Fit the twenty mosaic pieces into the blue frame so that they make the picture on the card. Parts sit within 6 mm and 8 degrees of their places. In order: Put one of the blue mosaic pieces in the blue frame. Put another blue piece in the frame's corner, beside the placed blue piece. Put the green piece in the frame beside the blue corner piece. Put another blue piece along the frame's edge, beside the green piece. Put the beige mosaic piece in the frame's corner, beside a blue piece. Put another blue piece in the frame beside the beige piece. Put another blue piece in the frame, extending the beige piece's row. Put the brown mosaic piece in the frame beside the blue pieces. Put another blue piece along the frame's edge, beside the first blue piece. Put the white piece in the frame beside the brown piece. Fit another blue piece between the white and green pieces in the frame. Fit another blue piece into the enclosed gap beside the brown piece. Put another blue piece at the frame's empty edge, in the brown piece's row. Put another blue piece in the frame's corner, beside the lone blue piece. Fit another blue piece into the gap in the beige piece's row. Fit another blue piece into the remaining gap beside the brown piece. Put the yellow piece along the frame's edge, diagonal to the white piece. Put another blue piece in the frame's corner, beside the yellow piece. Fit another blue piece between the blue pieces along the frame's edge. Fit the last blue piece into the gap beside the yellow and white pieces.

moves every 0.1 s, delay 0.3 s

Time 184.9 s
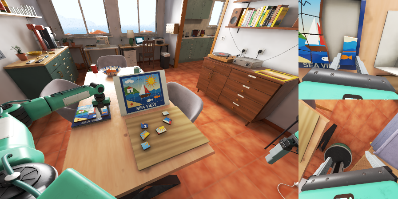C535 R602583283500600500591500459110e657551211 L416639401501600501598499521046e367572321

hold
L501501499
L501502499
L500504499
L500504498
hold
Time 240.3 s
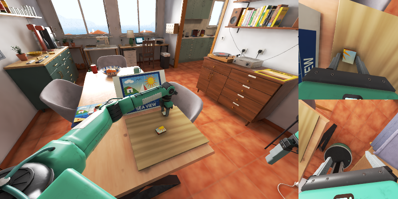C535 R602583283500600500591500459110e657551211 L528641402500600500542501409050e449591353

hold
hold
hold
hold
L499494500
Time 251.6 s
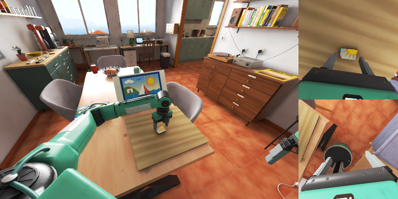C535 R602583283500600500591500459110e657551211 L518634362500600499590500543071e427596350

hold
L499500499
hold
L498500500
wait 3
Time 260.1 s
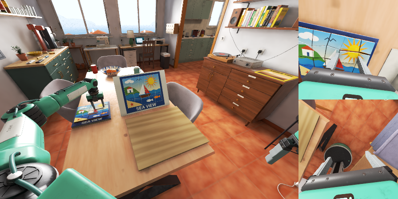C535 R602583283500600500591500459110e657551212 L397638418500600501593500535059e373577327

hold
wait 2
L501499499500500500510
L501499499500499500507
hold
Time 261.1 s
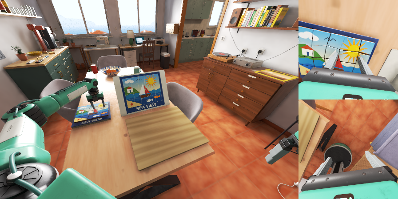C535 R602583283500600500591500459110e657551211 L397638418500600500593500536066e374577327

L500490498
L500482499
L500476498500501500540
L498472492500501500540
L496470485500500500539
L494467481
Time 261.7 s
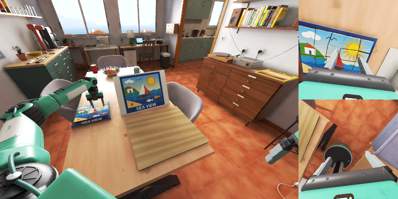C535 R602583283501600500591500459110e657551211 L397633417500600500593500536066e373576327

L494464479
L494463478
L494464478
L495466479
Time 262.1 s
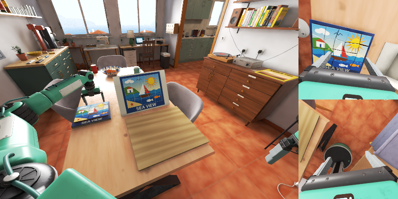C535 R602583283500600500591500459110e657551211 L396622413500600500593500536110e369572323

L496469481
L496476485
L498483489
L499490493
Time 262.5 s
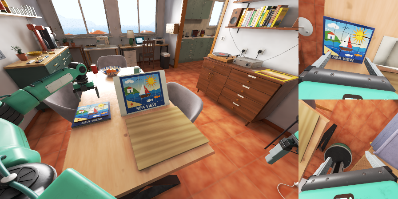C535 R602583283500600500591500459110e657551212 L393607404500600500593500536110e363567317

L500494497
L500497498
hold
hold
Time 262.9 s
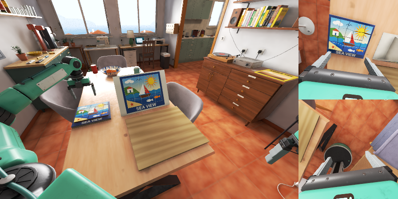C535 R602583284500600500591500459110e657551212 L392600399500600500593500536110e361564314

L500499499
hold
hold
hold
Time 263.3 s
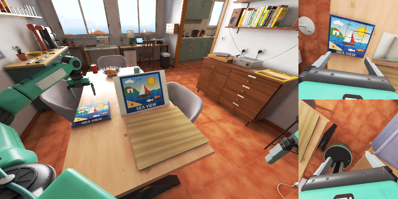C535 R602583284500600500591500459110e657551212 L392599399500600500593500536110e361564314

hold
hold
hold
hold
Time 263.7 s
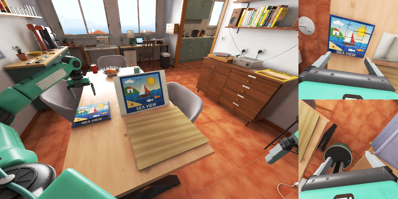C535 R602583284500600500591500459110e657551212 L392599399500600500593500536110e361564314

done
